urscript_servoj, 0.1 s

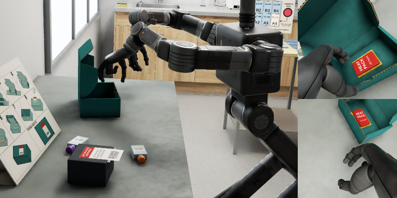R joints 115 75 -102 113 110 -77 9, 372 -293 983, -42 4 -91, 77 55 -33, 40, tips 15 19 124, 24 74 125, 7 74 125, -10 40 66, -21 40 59. L joints 97 5 -85 84 54 -85 75, 546 -88 982, 4 0 -100, -100 8 -4, 66, tips 15 -7 125, 23 -87 125, 6 -87 125, -10 -40 66, -21 -39 60. Torso joints 252. Base. Camera 881 1732 1490, -25 -92 -30, -97 25 4
servoj([2.0071, 1.3155, -1.7781, 1.9724, 1.9241, -1.3360, 0.1528]) # right
rq_move(150) # right
set_thumb([0.015, 0.019, 0.124]) # right
set_index([0.024, 0.074, 0.125]) # right
set_middle([0.007, 0.074, 0.125]) # right
set_ring([-0.010, 0.040, 0.066]) # right
set_little([-0.021, 0.040, 0.059]) # right
servoj([1.6868, 0.0817, -1.4792, 1.4653, 0.9401, -1.4868, 1.3053]) # left
rq_move(81) # left
set_thumb([0.015, -0.007, 0.125]) # left
set_index([0.023, -0.087, 0.125]) # left
set_middle([0.006, -0.087, 0.125]) # left
set_ring([-0.010, -0.040, 0.066]) # left
set_little([-0.021, -0.039, 0.060]) # left
set_torso([0.252])
set_base([0.000, 0.000, 0.0000])

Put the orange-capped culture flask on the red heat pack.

servoj([2.0060, 1.3146, -1.7788, 1.9714, 1.9232, -1.3354, 0.1521]) # right
set_index([0.024, 0.073, 0.125]) # right
set_ring([-0.010, 0.040, 0.067]) # right
set_little([-0.022, 0.039, 0.058]) # right
servoj([1.6853, 0.2473, -1.4514, 1.6794, 0.9642, -1.5438, 1.3368]) # left
rq_move(79) # left
set_thumb([0.015, -0.006, 0.125]) # left
set_base([0.000, 0.000, 0.0004])
